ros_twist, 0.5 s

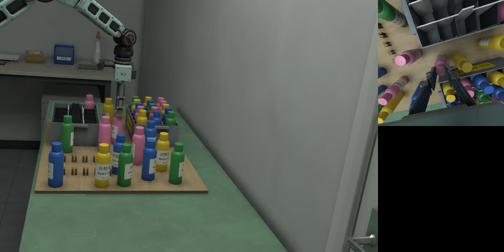R 587 167 147, -1 0 -100, -1 100 0, 27. Base. Camera 425 -1547 609, 24 93 -28, 97 -22 11

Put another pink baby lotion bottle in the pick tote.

twist: {linear: {x: -0.008, y: 0.008, z: 0.164}, angular: {x: 0.00, y: 0.00, z: 0.00}}
gripper: {position: 0.001}
cmd_vel: {linear: {x: 0.000, y: 0.000}, angular: {z: 0.000}}
